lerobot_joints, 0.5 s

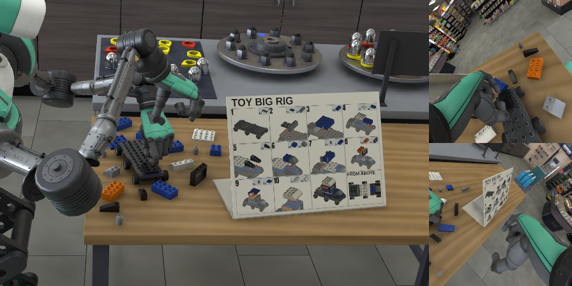R joints 100 50 -55 116 75 -95 44, 500 -130 285, 0 0 -100, 96 28 0, 36, tips 15 12 112, 15 82 114, 6 43 74, -10 40 66, -21 39 59. L joints 45 42 -31 116 76 -81 -28, 464 102 56, 1 -2 -100, -26 96 -2, 12, tips 17 -28 106, 17 -66 107, 6 -43 74, -10 -40 66, -21 -39 59. Torso joints 171. Base. Camera 333 -1534 969, 16 88 -46, 99 -13 8
{"right_j1.pos": 100.2, "right_j2.pos": 49.7, "right_j3.pos": -55.0, "right_j4.pos": 116.3, "right_j5.pos": 75.3, "right_j6.pos": -95.1, "right_j7.pos": 44.3, "right_grip.pos": 38, "right_thumb_x.pos": 15.5, "right_thumb_y.pos": 11.5, "right_thumb_z.pos": 112.2, "right_index_x.pos": 15.2, "right_index_y.pos": 81.9, "right_index_z.pos": 113.5, "right_middle_x.pos": 6.0, "right_middle_y.pos": 43.5, "right_middle_z.pos": 74.3, "right_ring_x.pos": -9.7, "right_ring_y.pos": 40.2, "right_ring_z.pos": 65.9, "right_little_x.pos": -21.2, "right_little_y.pos": 39.0, "right_little_z.pos": 59.3, "left_j1.pos": 45.1, "left_j2.pos": 42.3, "left_j3.pos": -30.7, "left_j4.pos": 115.9, "left_j5.pos": 75.9, "left_j6.pos": -81.3, "left_j7.pos": -27.6, "left_grip.pos": 12, "left_thumb_x.pos": 16.9, "left_thumb_y.pos": -27.9, "left_thumb_z.pos": 105.7, "left_index_x.pos": 17.5, "left_index_y.pos": -66.0, "left_index_z.pos": 106.9, "left_middle_x.pos": 6.1, "left_middle_y.pos": -43.4, "left_middle_z.pos": 73.6, "left_ring_x.pos": -10.2, "left_ring_y.pos": -40.0, "left_ring_z.pos": 65.5, "left_little_x.pos": -21.5, "left_little_y.pos": -39.1, "left_little_z.pos": 59.3, "t1.pos": 170.6, "forward.pos": 0.0, "left.pos": 0.0, "turn_left.pos": 0.0}

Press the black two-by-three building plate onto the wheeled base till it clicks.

{"right_j1.pos": 100.2, "right_j2.pos": 49.7, "right_j3.pos": -55.0, "right_j4.pos": 116.4, "right_j5.pos": 75.3, "right_j6.pos": -95.1, "right_j7.pos": 44.3, "right_grip.pos": 38, "right_thumb_x.pos": 15.4, "right_thumb_y.pos": 11.5, "right_thumb_z.pos": 112.2, "right_index_x.pos": 15.3, "right_index_y.pos": 82.5, "right_index_z.pos": 113.2, "right_middle_x.pos": 6.1, "right_middle_y.pos": 43.5, "right_middle_z.pos": 74.4, "right_ring_x.pos": -9.8, "right_ring_y.pos": 40.6, "right_ring_z.pos": 65.7, "right_little_x.pos": -20.8, "right_little_y.pos": 38.6, "right_little_z.pos": 58.8, "left_j1.pos": 45.0, "left_j2.pos": 42.4, "left_j3.pos": -30.7, "left_j4.pos": 116.0, "left_j5.pos": 75.8, "left_j6.pos": -81.2, "left_j7.pos": -27.2, "left_grip.pos": 0, "left_thumb_x.pos": 17.5, "left_thumb_y.pos": -33.4, "left_thumb_z.pos": 104.3, "left_index_x.pos": 18.5, "left_index_y.pos": -59.3, "left_index_z.pos": 105.5, "left_middle_x.pos": 6.1, "left_middle_y.pos": -43.5, "left_middle_z.pos": 73.0, "left_ring_x.pos": -10.0, "left_ring_y.pos": -40.1, "left_ring_z.pos": 64.8, "left_little_x.pos": -20.9, "left_little_y.pos": -39.0, "left_little_z.pos": 59.4, "t1.pos": 170.6, "forward.pos": 0.1, "left.pos": 0.0, "turn_left.pos": 0.0}
